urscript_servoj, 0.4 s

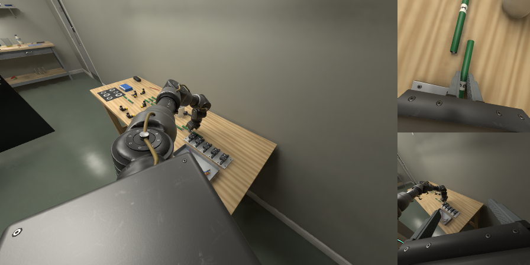R joints 106 50 -48 144 -56 0 -43, 388 -81 1421, 41 86 -29, 91 -41 7, 110. L joints 77 66 -116 59 -61 -9 19, 386 759 867, -14 38 -91, 93 36 0, 15. Torso joints 827. Base. Head 62 43. Camera 89 73 1529, 35 65 -68, 88 -47 0
servoj([1.8487, 0.8689, -0.8371, 2.5098, -0.9740, 0.0005, -0.7424]) # right
rq_move(0) # right
servoj([1.3414, 1.1522, -2.0318, 1.0303, -1.0702, -0.1546, 0.3392]) # left
rq_move(219) # left
set_torso([0.827])
set_base([0.000, 0.000, 0.0000])
set_head([1.0805, 0.7462])

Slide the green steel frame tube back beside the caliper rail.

servoj([1.3568, 1.1529, -2.0296, 1.0270, -1.0853, -0.1551, 0.3316]) # left
rq_move(228) # left
set_base([0.000, 0.000, -0.0007])
set_head([1.0789, 0.7463])
